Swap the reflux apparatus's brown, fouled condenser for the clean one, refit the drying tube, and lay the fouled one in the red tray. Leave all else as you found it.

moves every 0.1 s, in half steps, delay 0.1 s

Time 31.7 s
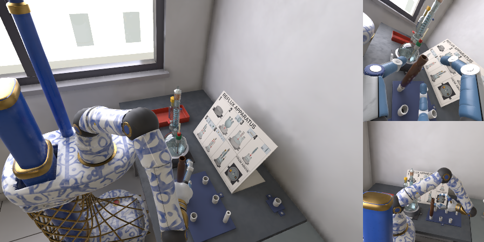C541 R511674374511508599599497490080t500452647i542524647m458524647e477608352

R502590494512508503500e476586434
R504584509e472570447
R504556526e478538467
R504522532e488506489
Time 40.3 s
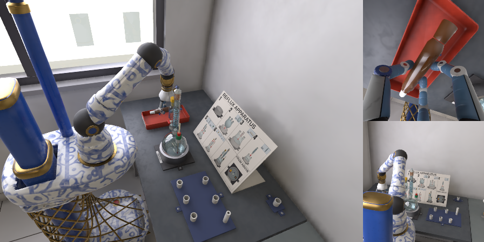C541 R489701505500600500536500407036t500469646i521512645m479512645e475588443

hold
hold
hold
hold
R498514499
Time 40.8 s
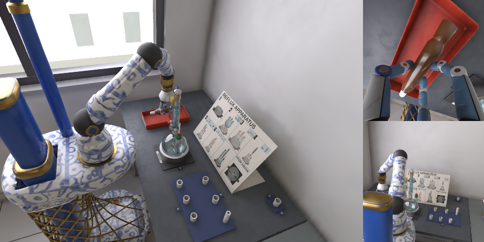C541 R489701505500600500536500407036t500469646i521512645m479512645e475588442

R498530499
R498544499
R499544498
R499538498
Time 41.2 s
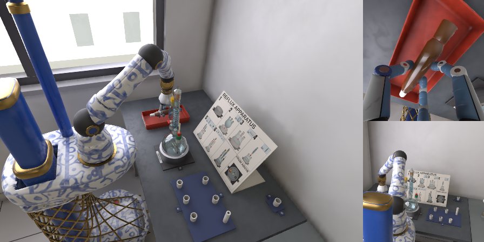C541 R489706505500600500536500407036t500469646i521512645m479512645e476590445

R498526499
R500520500
R500514500
R500508500
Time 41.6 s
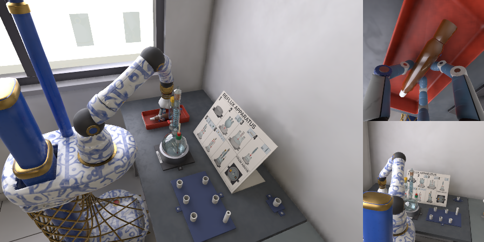C541 R489713505500600500536500407036t500469646i521512645m479512645e477594447

hold
hold
R500504500498502499500t500506499i500497500m500497500
Rt500500501i500500501m500500501
